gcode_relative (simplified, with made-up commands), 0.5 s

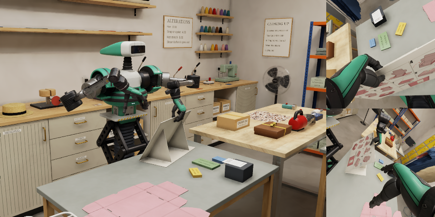R 416 -281 372, 1 8 -100, 17 98 8, 96, tips 15 -12 123, 21 106 124, 4 106 125, -13 107 122, -28 104 102. L 360 101 238, -36 -13 -92, -87 -31 38, 0, tips 15 -39 123, 23 -51 124, 6 -52 124, -10 -43 56, -22 -42 51. Base. Camera 1676 -1340 726, -69 70 -21, 71 70 1

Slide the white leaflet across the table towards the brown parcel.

T2 G91 G1 X-20.7 Y72.0 Z0.0 A-0.1 B0.4 C13.5 S0.0
